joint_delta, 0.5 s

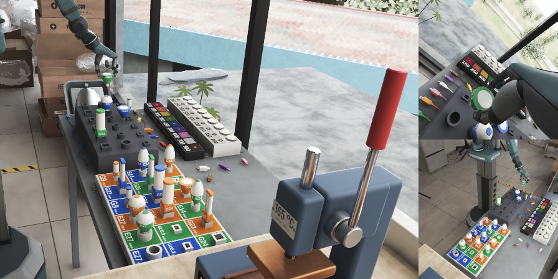R joints -87 46 105 -9 0, 78 586 233, 0 0 -100, 5 100 0, 31, tips 15 15 124, 15 77 125, 6 45 63. Torso joints 937. Base. Camera 1817 155 787, -79 44 -42, 44 89 10

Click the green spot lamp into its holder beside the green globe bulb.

R501500500500500485t501515498i501486497m500500500 B522500500
